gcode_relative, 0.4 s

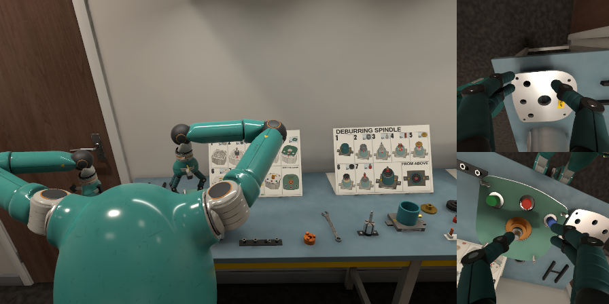R 327 -77 196, 0 2 -100, -39 92 2, 58, tips 0 -39 145, 12 36 147, -12 37 146. L 321 277 117, -1 -1 -100, 99 -13 0, 59, tips 0 39 145, 12 -37 146, -12 -38 147. Base. Camera -574 -290 828, 89 6 -46, 3 -100 -6

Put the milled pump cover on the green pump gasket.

T1 G91 G1 X-1.9 Y47.2 Z5.6 A-0.4 B0.0 C-29.7 S58.5
T2 G91 G1 X0.1 Y2.1 Z-35.4 A0.0 B0.0 C0.0 S58.7
